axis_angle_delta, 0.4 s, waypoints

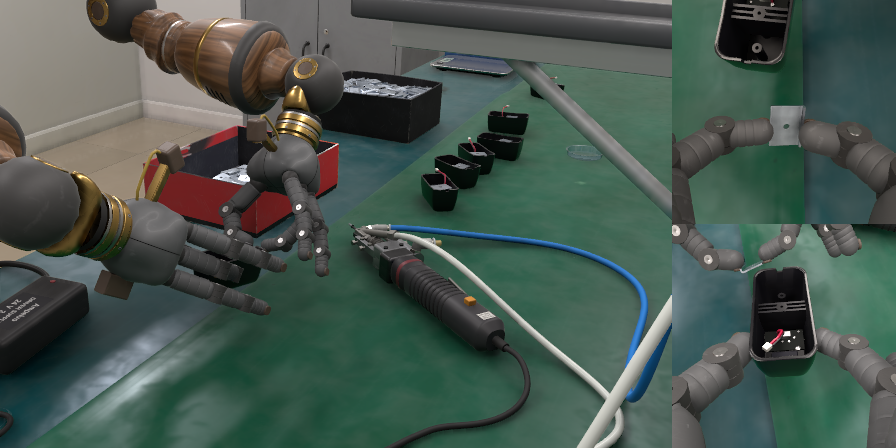R 663 -46 79, 9 83 -55, 99 -11 1, 34, tips 0 -27 145, 23 78 145, 0 25 146, -23 78 145. L 648 54 52, 10 -70 -71, -99 -1 -13, 15, tips 0 18 129, 23 -83 143, 0 -14 130, -23 -82 143. Camera 1151 -625 447, -46 80 -39, 86 51 3

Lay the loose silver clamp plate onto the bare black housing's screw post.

right position: -0.3 -0.4 0.7; rotation: -0.41 0.09 0.91 5.6; gripper: 1.9; thumb: 0.0 1.3 -0.4; index: 0.0 0.0 0.0; middle: 0.0 -1.9 -0.6; ring: 0.0 0.0 0.0
left position: 0.8 -1.5 0.7; rotation: -0.98 -0.10 -0.19 12.6; gripper: 0.0; thumb: 0.0 -0.4 -0.2; index: 0.0 0.0 0.0; middle: 0.0 0.6 -0.3; ring: 0.0 -0.1 0.0
